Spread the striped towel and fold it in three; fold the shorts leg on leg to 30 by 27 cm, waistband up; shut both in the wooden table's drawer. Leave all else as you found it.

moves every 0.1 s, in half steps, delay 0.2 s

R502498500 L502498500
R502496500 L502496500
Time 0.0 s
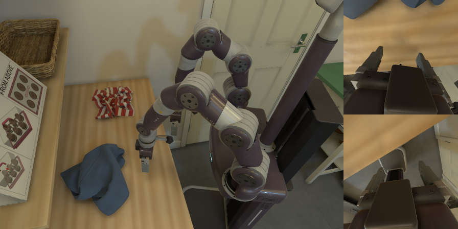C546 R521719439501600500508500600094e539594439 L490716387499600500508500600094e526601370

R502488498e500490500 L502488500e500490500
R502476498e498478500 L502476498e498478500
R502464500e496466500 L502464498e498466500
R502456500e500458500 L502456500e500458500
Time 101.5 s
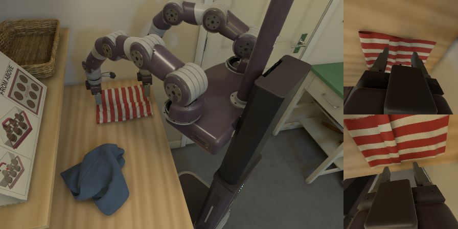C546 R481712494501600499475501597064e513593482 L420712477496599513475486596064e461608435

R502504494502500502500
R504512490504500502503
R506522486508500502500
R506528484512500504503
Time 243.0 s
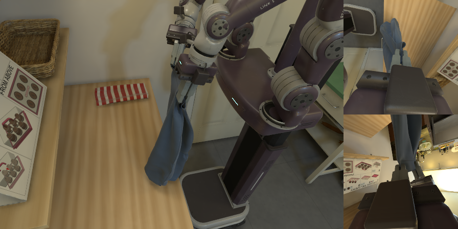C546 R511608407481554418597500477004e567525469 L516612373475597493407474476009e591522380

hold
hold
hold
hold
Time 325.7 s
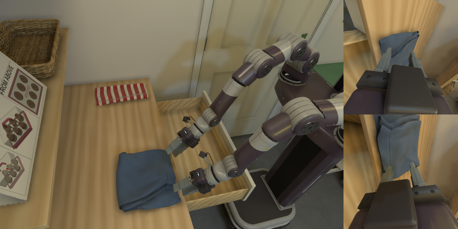C546 R514709391432563463444423470048e592618434 L521709351423563490437423491050e603614364

R490496494 L490498500500502502500
hold
hold
R502498502
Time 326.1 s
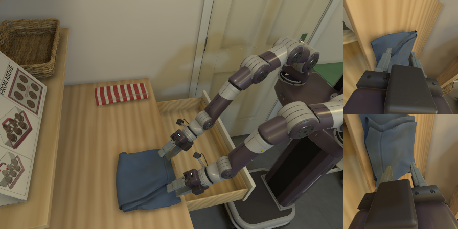C546 R508709387431562462446421471051e590622433 L516709350422562490439421492050e602617364

hold
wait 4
L502498504
hold
hold
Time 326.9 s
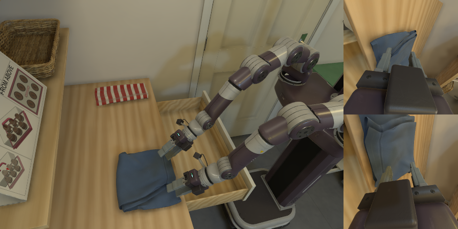C546 R508708387431562462446421471051e590622433 L516709350422562491439421492050e602617364

hold
B504500500
B515500500
L500498500 B527500500
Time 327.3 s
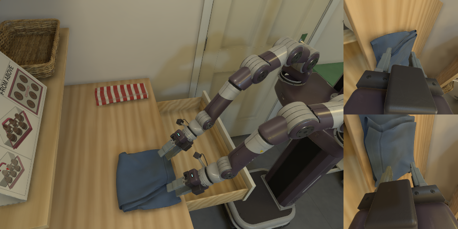C546 R508708387431562462446421471051e590622433 L516709351422562491439421492050e602618364

B535500500
B533500500
B523500500
hold
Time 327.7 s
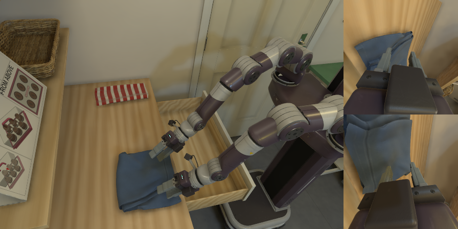C546 R496709384431562462446421471051e581623431 L505709348422562491439421492050e593618361

hold
hold
hold
hold
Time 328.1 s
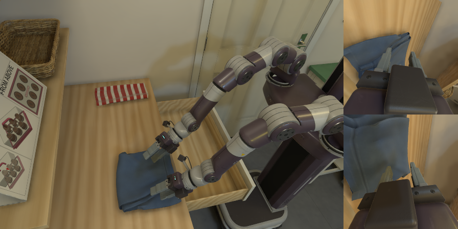C546 R493708383431561462446421471051e575621430 L502708347422561491439421492050e588616360

hold
hold
hold
hold
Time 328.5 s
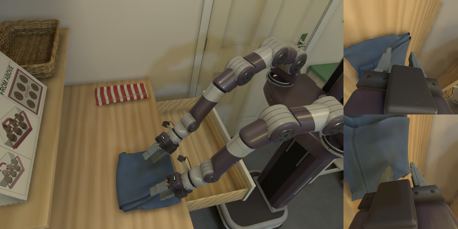C546 R492709383431562462446421471051e575623430 L501710347422562491439421492050e587618360

hold
R500502502 L500502502
R498506502 L498506502
R498508502 L498510502
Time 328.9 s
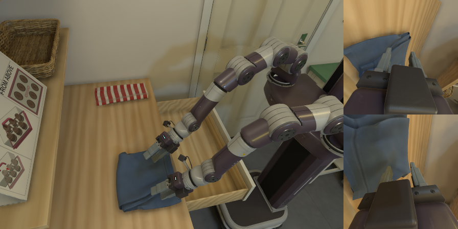C546 R493708383431562462446421471051e575622430 L501709347422562491439421492050e588617360

R498512504 L498512502
R496514504 L498516504
R496518506 L496520504
R496518506 L494522504
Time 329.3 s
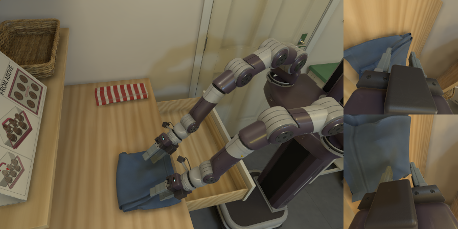C546 R492711384431562462446421471051e575625430 L501712347422562491439421492050e587620360

R496520506 L496520504
R496516504 L496518504
R498514504 L496514504
R500510502 L498510502
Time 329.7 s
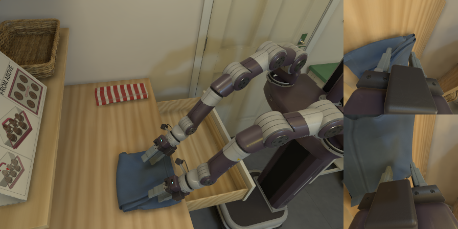C546 R491716385431562462446421471051e574629430 L499717347422562491439421492050e586625361

R500506502 L500506502
hold
R502500502 L502500502
hold
